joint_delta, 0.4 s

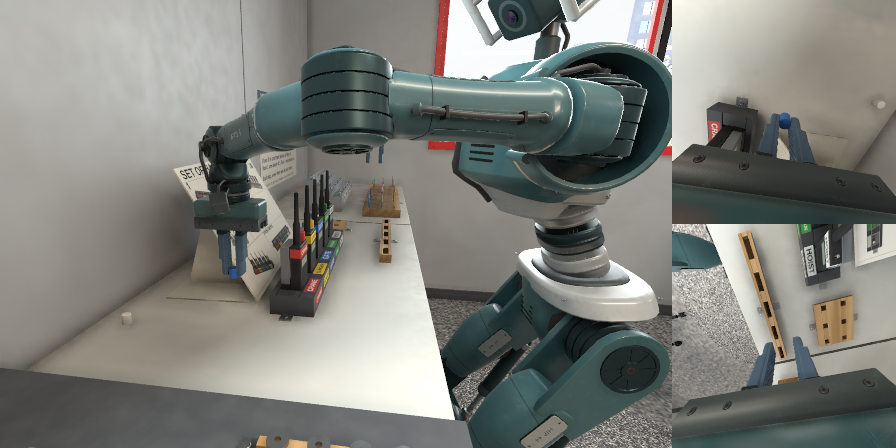R joints 112 88 -92 118 -79 107 -57, 331 -404 252, 0 0 -100, 100 -2 0, 26. L joints 93 29 -103 77 95 -79 -42, 546 157 105, 0 0 -100, 100 0 0, 14. Torso joints 342. Base. Camera 288 727 346, 13 -96 -26, -99 -14 2

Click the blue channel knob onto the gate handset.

R502499502498502503500500 L559377553446545414564486 T498 B500500500
